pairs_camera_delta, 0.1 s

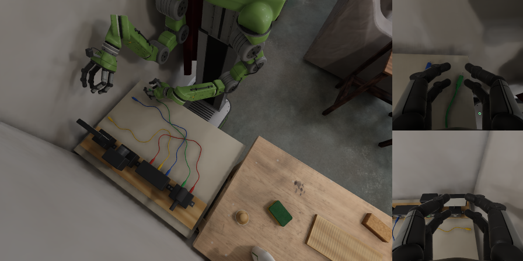R -406 -170 756, -51 84 20, -83 -54 17, 27, tips 18 -21 146, 18 21 146, -18 21 147, -18 -21 147. L -262 -243 1096, -73 -28 62, 56 -77 31, 26, tips 18 21 147, 18 -21 147, -18 -21 147, -18 21 147. Base. Camera 1007, 4 -35 -93

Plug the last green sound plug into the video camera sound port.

R: position x=+0 y=+0 z=+0 grip=-1 middle middle_x=+0 middle_y=+0 middle_z=+0 ring ring_x=+0 ring_y=-1 ring_z=+0 | L: position x=+0 y=+1 z=+9 rotation rx=-0.1 ry=+0.1 rz=+0.0 grip=-1 middle middle_x=+0 middle_y=-1 middle_z=+0 ring ring_x=+0 ring_y=+1 ring_z=+0 | base forward=+0 left=+0 turn_left=+0.0
